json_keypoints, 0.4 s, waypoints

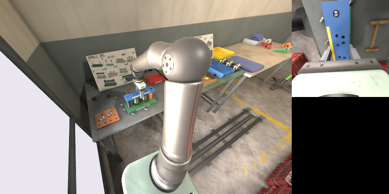R 491 -27 110, 0 0 -100, 100 10 0, 54. Base. Head -22 46. Camera 8 120 600, 64 -26 -72, -37 -93 0
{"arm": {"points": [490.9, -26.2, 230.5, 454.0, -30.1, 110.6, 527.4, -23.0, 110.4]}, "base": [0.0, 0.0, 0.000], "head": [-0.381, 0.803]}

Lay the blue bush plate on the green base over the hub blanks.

{"arm": {"points": [490.2, -26.0, 223.9, 460.3, -29.2, 103.9, 519.7, -23.5, 103.8]}, "base": [0.1, -0.1, 0.000], "head": [-0.379, 0.803]}
